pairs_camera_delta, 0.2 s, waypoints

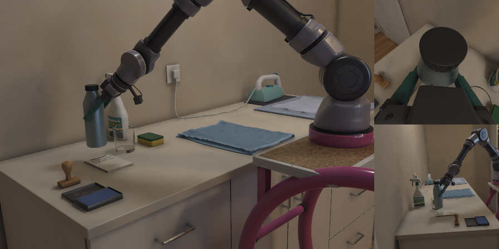R -318 -33 1355, -66 67 34, 23 -25 94, 68. Camera 456, -4 -97 -25

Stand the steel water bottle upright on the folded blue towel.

position x=+53 y=-2 z=-9 rotation rx=+0.0 ry=-0.8 rz=-0.6 grip=-10
